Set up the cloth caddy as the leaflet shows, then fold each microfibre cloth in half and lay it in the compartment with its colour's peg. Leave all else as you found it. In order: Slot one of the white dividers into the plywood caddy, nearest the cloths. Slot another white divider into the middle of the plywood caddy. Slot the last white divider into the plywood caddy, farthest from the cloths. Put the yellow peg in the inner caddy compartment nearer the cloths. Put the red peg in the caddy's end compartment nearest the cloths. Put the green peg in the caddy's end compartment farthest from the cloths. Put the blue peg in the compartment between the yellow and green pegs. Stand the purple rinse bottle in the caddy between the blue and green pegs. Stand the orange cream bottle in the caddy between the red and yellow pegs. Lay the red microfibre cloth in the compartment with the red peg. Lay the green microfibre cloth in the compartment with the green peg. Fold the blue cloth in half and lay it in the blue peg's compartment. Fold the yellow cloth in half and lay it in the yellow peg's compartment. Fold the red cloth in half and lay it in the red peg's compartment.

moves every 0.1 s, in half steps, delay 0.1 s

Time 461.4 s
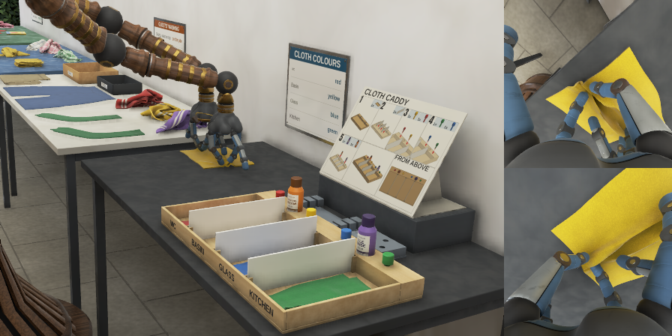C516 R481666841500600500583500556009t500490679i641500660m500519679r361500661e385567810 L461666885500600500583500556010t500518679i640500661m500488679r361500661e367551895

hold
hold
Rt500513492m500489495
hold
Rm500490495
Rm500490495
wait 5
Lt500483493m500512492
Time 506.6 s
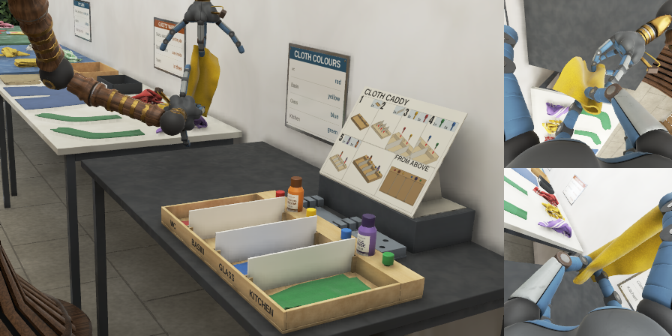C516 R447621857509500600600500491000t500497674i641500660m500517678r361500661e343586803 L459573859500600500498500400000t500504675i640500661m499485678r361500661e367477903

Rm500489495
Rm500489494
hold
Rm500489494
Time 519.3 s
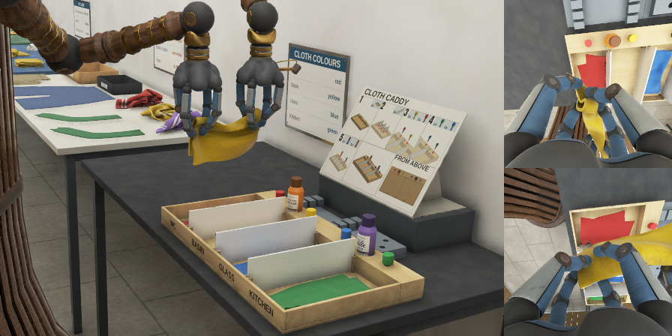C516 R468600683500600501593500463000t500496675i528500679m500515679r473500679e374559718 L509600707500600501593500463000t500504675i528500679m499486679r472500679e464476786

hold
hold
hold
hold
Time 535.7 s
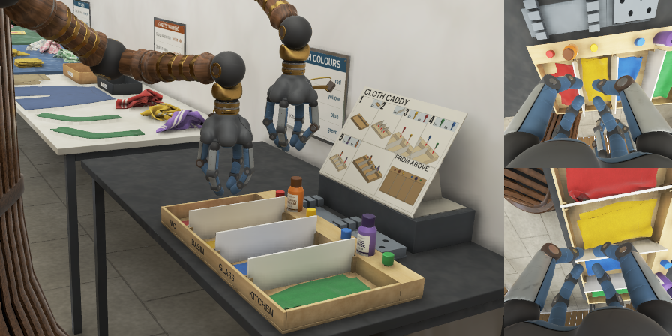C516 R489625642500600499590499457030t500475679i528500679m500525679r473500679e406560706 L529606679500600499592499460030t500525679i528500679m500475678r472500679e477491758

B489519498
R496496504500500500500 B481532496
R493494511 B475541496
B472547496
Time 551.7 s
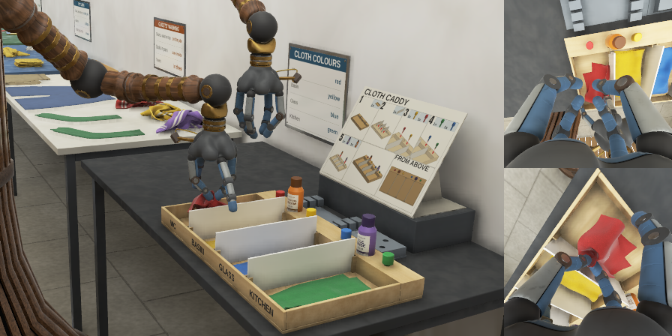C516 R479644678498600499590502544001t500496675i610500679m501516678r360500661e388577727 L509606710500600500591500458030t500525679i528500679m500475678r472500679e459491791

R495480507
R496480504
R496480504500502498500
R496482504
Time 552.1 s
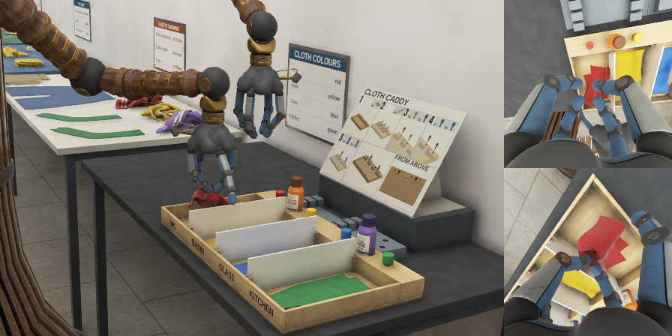C516 R478639680499600499590501543001t500496675i610500679m501516678r360500661e387576729 L509606710500600500591500458030t500525679i528500679m500475678r472500679e459491791

R496486502
R496490502
R496494500
R498496498
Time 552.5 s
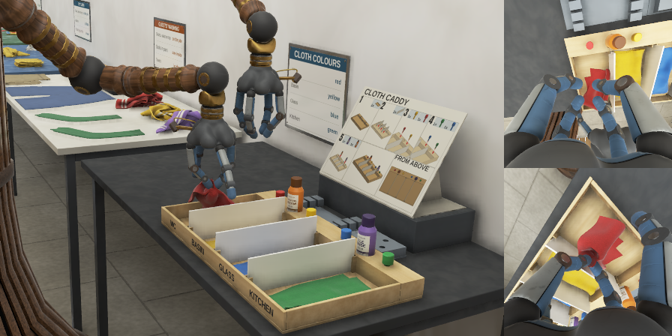C516 R478636681500600499590500543001t500496675i610500679m501516678r360500661e386575730 L509606710500600500591500458030t500525679i528500679m500475678r472500679e459491791

hold
hold
hold
R498496500 L494498503498498500500
R498492500 L493498507496498500500
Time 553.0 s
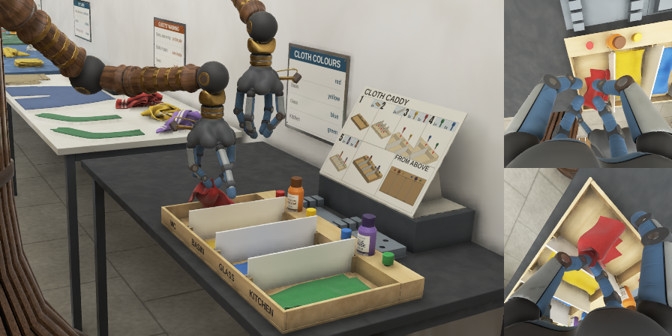C516 R478636681500600499590501543001t500496675i610500679m501516678r360500661e386575730 L509606710500600499591499458030t500525679i528500679m500475678r472500679e459491791

R498484500 L489498513492496501500
R498478500 L486496519488492501500
R498474500502498498500 L482496524486490503500
R498470500e513484507 L479496528484490504500
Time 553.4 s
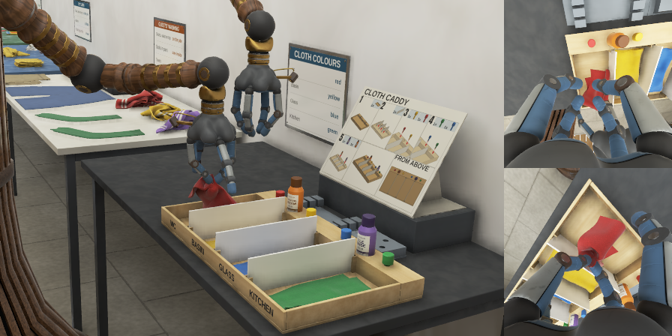C516 R478633681500600499590501543001t500496675i610500679m501516678r360500661e386574731 L507606713500600494592498462030t500525679i528500679m500475678r472500679e457490798

R498468500500500500500 L477498528484488504500
R498470500 L479496528484488504500
R498470500e517470514 L481496528484488504500
R500470500e520452524 L481498528482488504500
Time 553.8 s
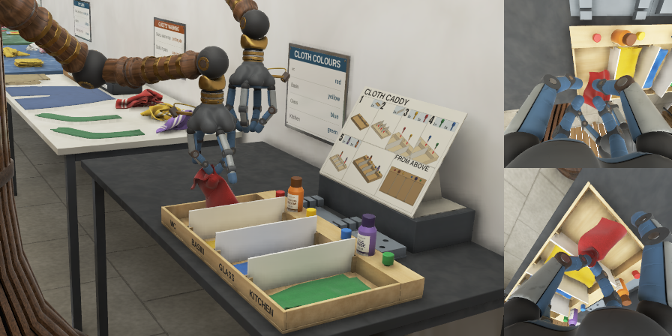C516 R478626682500600500590500543001t500496675i610500679m501516678r360500661e388571732 L502605720498598480596496471030t500525679i528500679m500475678r472500679e453491812

R500470500e518462516 L479498528482490504500
R498470500e515478507 L479498528484490504500
R498468502e513482505 L479498528484488504500
R500470502e515468513 L479496528484488504500
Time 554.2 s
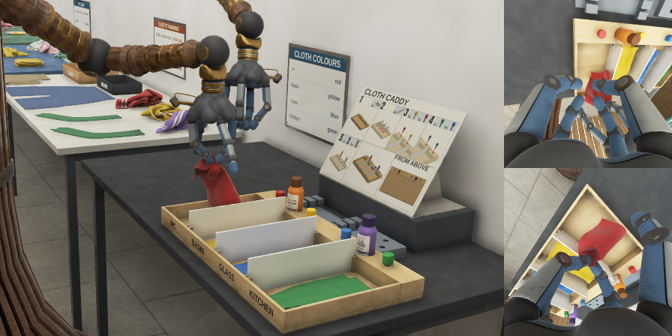C516 R479619683500600500590500543001t500496675i610500679m501516678r360500661e390564737 L498605726498595468598495480030t500525679i528500679m500475678r472500679e447494826

R500470502e518454518 L479496528484490504500
R500470502e517462512 L479498528482490504500
R502470502e515476505 L479500528482488504500
R502470504 L478498526482488502500
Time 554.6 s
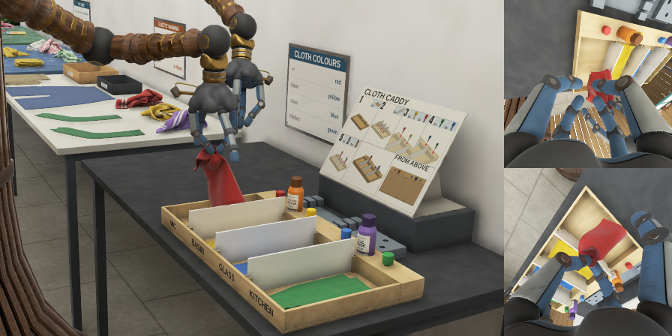C516 R479613683500600500590500543001t500496675i610500679m501516678r360500661e392556740 L494605733499590456599496490030t500525679i528500679m500475678r472500679e438499839

R502470504 L474500525480488504500
R502470504502498500500e515466511 L474502525480486504500
R502470504e518446516 L474504521480486504500
R502470504500500500500e513456513 L474504519478486504500
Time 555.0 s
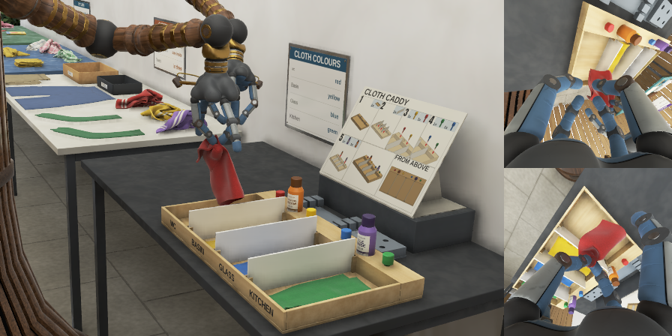C516 R480606685500600501590499544001t500496675i610500679m501516678r360500661e394551742 L489605739502582443600498500030t500525679i528500679m500475678r472500679e428506852

R504470504 L475506514478486500500
R505472506 L477508512478488496500
R505472506 L475506507477490494500
R507472505 L476508504479488494500
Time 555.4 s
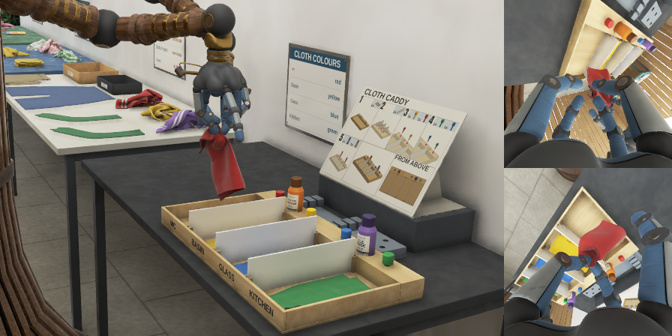C516 R482601686500600500590500544001t500496675i610500679m501516678r360500661e396544744 L485606741508573432600498510030t500525679i528500679m500475678r472500679e414518862

R507470505 L478508504479488494500
R507472505e511462507 L478508502477488492500
R507472505e511440513 L476510500477488492500
R505472508e509454509 L476512498477490494500
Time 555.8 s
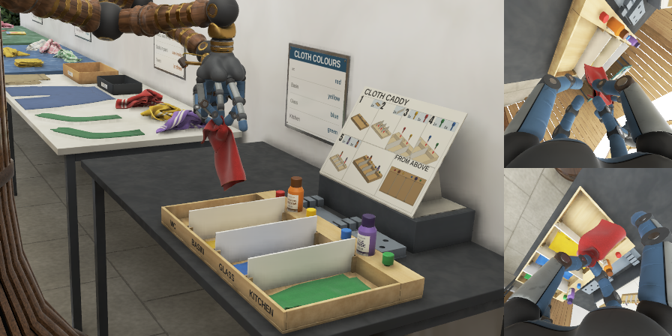C516 R484594688500600500590500544001t500496675i610500679m501516678r360500661e397539745 L480608742519558421598496520030t500525679i528500679m500475678r472500679e399532868

R505472508 L478512496477490494500
R507472505 L477512494479488492500
R507472505 L477512492479488492500
R505472506 L477512492477488492500
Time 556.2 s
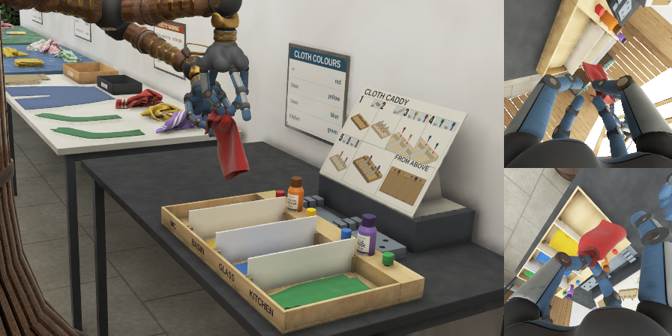C516 R486588690500600500590500544001t500496675i610500679m501516678r360500661e399531746 L476610742529542414595495530030t500525679i528500679m500475678r472500679e382552869

R507472505 L477512494477488494500
R507472507 L477514492479488494500
R505472508 L479514492479488492500
R507472505e506476501 L479514492479490492500
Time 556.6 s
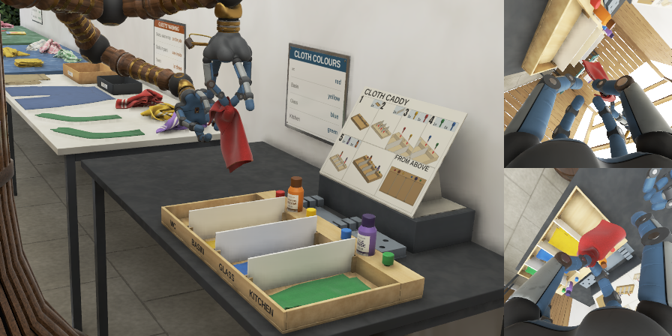C516 R487583692500600500590500544001t500496675i610500679m501516678r360500661e400528747 L472612741538528412592496538030t500525679i528500679m500475678r472500679e362572862

R507472505e506456503 L479512492477490494500e425574435
R507472505e505446506 L479512492477490494500e436558442
R505474506e504460504 L479512492481490494500e449542451
R502478504 L483508492483490496500e462530463
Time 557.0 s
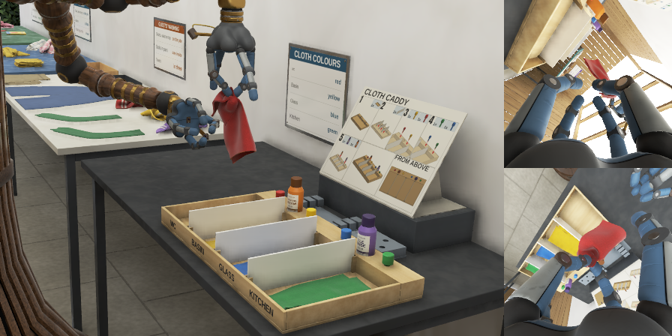C516 R489576694500600500590500544001t500496675i610500679m501516678r360500661e401519747 L468615740547508412588498547030t500525679i528500679m500475678r472500679e344589848

R502484502 L489506495490494497500e482514480
R502490500 L492504497494498497500e498502496
hold
hold
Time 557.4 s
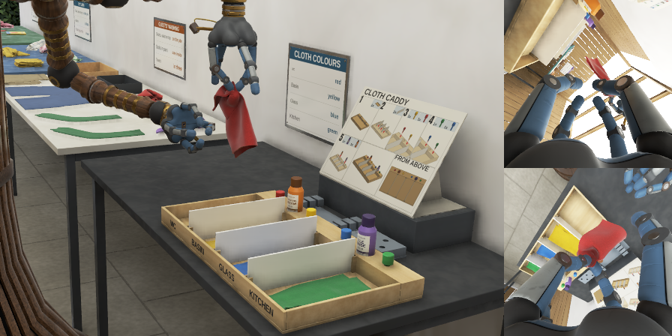C516 R490573695500600500590500544001t500496675i610500679m501516678r360500661e401516747 L466616739551500414586500551030t500525679i528500679m500475678r472500679e338592843

hold
hold
hold
hold
Lt500510498i507500499m500493500r493500499
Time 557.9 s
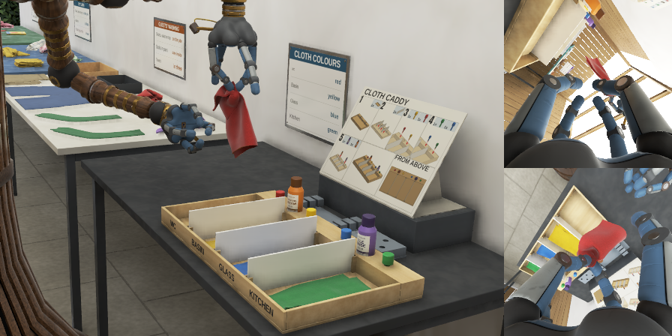C516 R490573695500600500590500544001t500496675i610500679m501516678r360500661e401516748 L466616739551500414586500551030t500525679i528500679m500475678r472500679e338592843

L498500498i510500501r490500501
Lt500511498i517500505m500493499r483500505
Lt500516501i517500505m500493499r483500505
Lt500519502i517500504m500492499r483500504
